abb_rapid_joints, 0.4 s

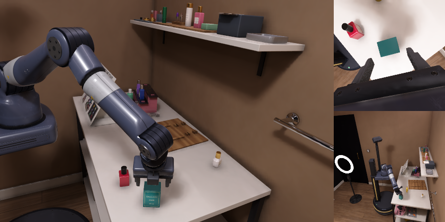R joints 67 71 48 21 76 -131, 349 -492 113, 23 34 -91, 82 -57 0, 80. Torso joints 583. Base. Camera 25 -961 605, 56 73 -40, 81 -58 7
MoveAbsJ [67.3,71.0,47.7,21.0,76.0,-130.7], vmax, fine, tool0;
g_MoveTo 79.7;
Set_torso [583.2];
Set_base [0.0,0.0,0.0];

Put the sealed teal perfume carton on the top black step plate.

MoveAbsJ [66.7,72.0,49.1,21.4,73.6,-130.9], vmax, fine, tool0;
Set_base [0.0,-0.2,0.0];
